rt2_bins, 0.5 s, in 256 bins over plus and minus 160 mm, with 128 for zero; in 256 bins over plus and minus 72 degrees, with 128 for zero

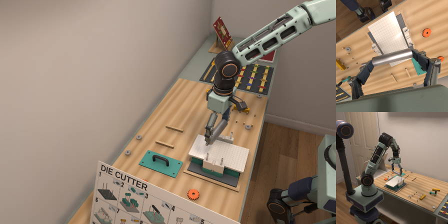R 469 32 1007, 1 0 -100, 19 98 0, 123. Base. Camera 338 681 1657, 35 -67 -65, -90 -43 -4

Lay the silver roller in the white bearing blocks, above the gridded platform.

0 114 136 88 128 129 146 45 128 128 128
